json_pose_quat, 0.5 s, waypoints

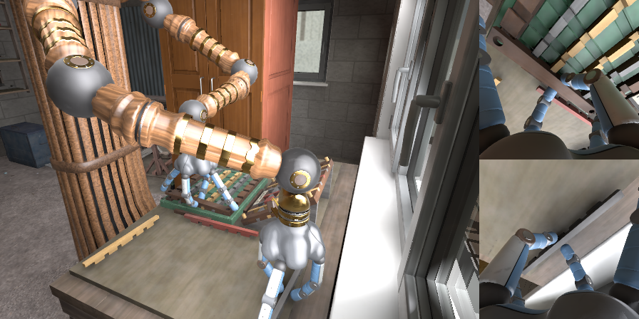R 787 -424 38, 0 0 -100, 98 -18 0, 16, tips 0 -18 179, 146 0 158, 0 18 179, -146 0 158. L 448 -179 61, 0 -1 -100, 10 99 -1, 16, tips 0 17 178, 139 0 163, 0 -19 177, -133 0 168. Base. Camera 845 -893 531, -31 87 -38, 94 33 -1
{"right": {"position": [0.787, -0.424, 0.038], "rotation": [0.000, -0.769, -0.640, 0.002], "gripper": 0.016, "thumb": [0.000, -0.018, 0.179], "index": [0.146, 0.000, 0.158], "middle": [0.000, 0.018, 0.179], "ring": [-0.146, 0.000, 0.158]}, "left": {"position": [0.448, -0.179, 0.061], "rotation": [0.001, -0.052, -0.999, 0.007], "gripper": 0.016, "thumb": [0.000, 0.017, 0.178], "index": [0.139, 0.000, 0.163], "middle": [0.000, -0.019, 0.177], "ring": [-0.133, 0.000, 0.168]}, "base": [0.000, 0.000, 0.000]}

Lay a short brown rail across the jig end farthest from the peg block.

{"right": {"position": [0.788, -0.423, 0.039], "rotation": [0.000, -0.766, -0.643, 0.002], "thumb": [0.000, -0.017, 0.179], "index": [0.145, 0.000, 0.159], "middle": [0.000, 0.017, 0.179]}, "left": {"position": [0.447, -0.179, 0.055], "rotation": [0.002, -0.051, -0.999, 0.007], "gripper": 0.023, "thumb": [0.000, 0.021, 0.178], "index": [0.140, 0.000, 0.163], "middle": [0.000, -0.022, 0.177], "ring": [-0.134, 0.000, 0.168]}}
